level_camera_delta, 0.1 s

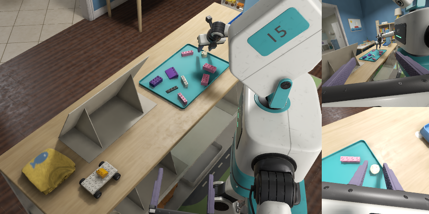R 236 1053 1410, -11 83 55, 98 0 19, 47. L 72 796 479, 15 7 99, 99 0 -15, 128. Base. Camera 1099, 0 73 68, 100 0 0

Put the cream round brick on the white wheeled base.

R501510498500499500500 L500500500500500500500 B500500500
